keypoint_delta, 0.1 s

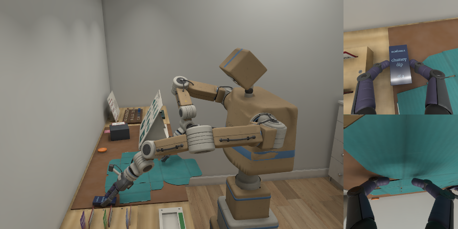R -74 680 1341, -61 78 -17, 10 -14 -98, 45, tips 0 -31 131, 0 30 131. L -289 667 979, -71 71 2, 3 0 100, 44, tips 0 28 146, 0 -33 146. Base. Camera 693, -1 30 95, 100 3 0

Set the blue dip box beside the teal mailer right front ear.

R500501500499501504500499495t500499501i500500500 L500500500500500516499500484t500511500i500492500 B500500500
